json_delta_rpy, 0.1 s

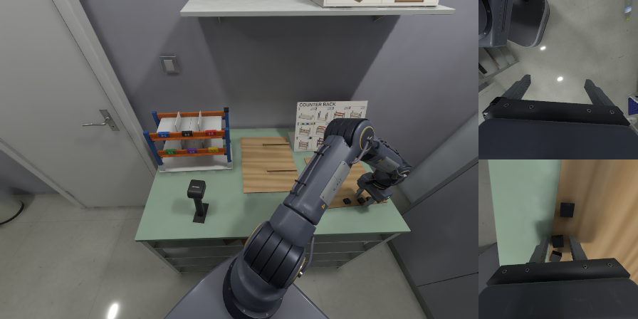R -59 -721 24, 0 1 -100, 91 -41 0, 42. L 89 440 253, 0 0 -100, -34 94 0, 110. Base. Head -45 48. Camera 25 -57 743, 47 -47 -75, -71 -71 0

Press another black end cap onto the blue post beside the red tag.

{"right": {"grip": 0.02}}
